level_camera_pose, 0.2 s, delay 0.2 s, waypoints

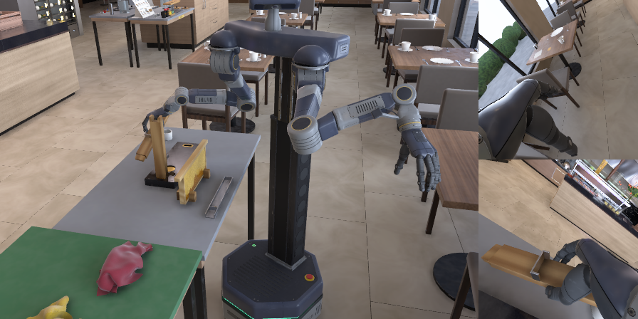R -423 808 1850, -19 98 -5, -96 -18 22, 44, tips 15 16 124, 24 75 125, 6 75 125, -10 42 56, -22 41 52. L 475 602 1034, -7 99 -13, -29 10 95, 96, tips 15 12 123, 21 -106 124, 4 -106 125, -13 -107 122, -28 -104 102. Base. Camera 963, -1 46 89, 100 1 0
R394702712481598495404482522044t500500500i500500500m500500500r500500500l500500500 L619651508493599487471510595096t500500500i500500500m500500500r500500500l500500500 B500500500

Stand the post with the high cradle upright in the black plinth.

R405692723485596524405480522030t502527494i499486497m500487496
